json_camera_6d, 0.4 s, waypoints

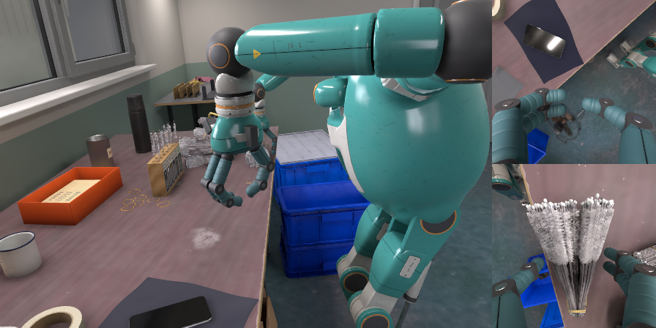R 56 -51 1512, 8 93 35, -98 1 21, 89, tips 0 -54 145, 12 52 147, -12 53 147. L -6 59 629, 7 93 35, 78 -27 57, 20, tips 0 19 130, 12 -18 131, -12 -18 131. Base. Camera 1273, -8 -93 -35
{"right": {"position": [0.056, -0.051, 1.512], "rotation": [-0.190, 0.356, -0.915, -0.978, 0.010, 0.207], "gripper": 0.089, "thumb": [0.000, -0.054, 0.145], "index": [0.012, 0.052, 0.147], "middle": [-0.012, 0.053, 0.147]}, "left": {"position": [-0.006, 0.059, 0.629], "rotation": [-0.624, -0.238, 0.744, 0.779, -0.271, 0.566], "gripper": 0.020, "thumb": [0.000, 0.019, 0.130], "index": [0.012, -0.018, 0.131], "middle": [-0.012, -0.018, 0.131]}, "base": [0.000, 0.000, 0.000]}

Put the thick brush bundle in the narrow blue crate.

{"right": {"position": [0.057, -0.047, 1.513], "rotation": [-0.190, 0.356, -0.915, -0.978, 0.009, 0.206], "gripper": 0.080, "thumb": [0.000, -0.047, 0.145], "index": [0.012, 0.048, 0.147], "middle": [-0.012, 0.048, 0.147]}, "left": {"position": [-0.006, 0.059, 0.629], "rotation": [-0.624, -0.238, 0.744, 0.779, -0.271, 0.566], "gripper": 0.020, "thumb": [0.000, 0.020, 0.130], "index": [0.012, -0.017, 0.131], "middle": [-0.012, -0.018, 0.131]}, "base": [0.000, 0.000, 0.000]}
